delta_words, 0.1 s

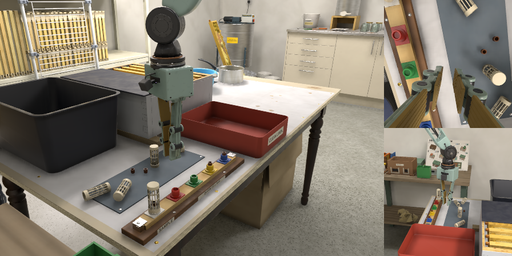R -58 390 806, 2 100 0, -57 1 82, 22. Camera 1250, 0 37 93, 100 0 0

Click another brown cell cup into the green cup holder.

R left 51 down 17 away 18 tipleft 1
